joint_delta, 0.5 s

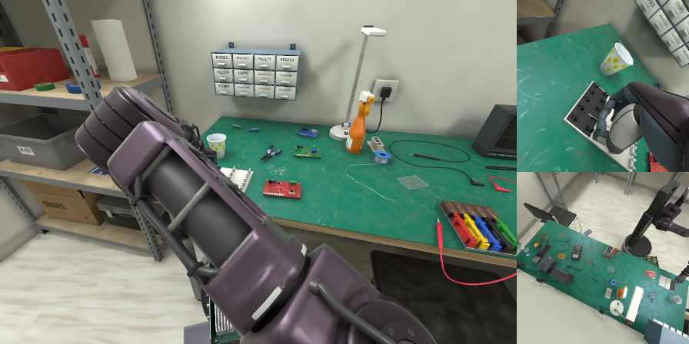R joints 114 0 137 72 -162 -29 38, 559 -418 45, -5 -2 -100, 40 -92 0, 0, tips 15 33 90, 17 42 91, 6 36 58, -8 33 52, -17 33 47. Torso joints 457. Base. Head -54 36. Camera 86 -55 448, 49 -66 -57, -81 -59 0

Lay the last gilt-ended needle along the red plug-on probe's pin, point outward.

R642509456683517553396500t501503498i500496497m500501496r499501497l500501497 T499 B500500500
